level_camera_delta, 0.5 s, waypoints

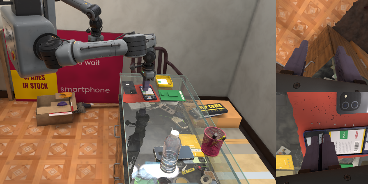R 108 703 1267, 0 100 0, -30 0 95, 9. L -235 662 1649, 0 100 -1, 83 0 56, 50. Base. Camera 1723, 5 50 87, 100 -9 0

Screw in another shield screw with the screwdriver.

R502496499500387500491 L500500500 B500500500
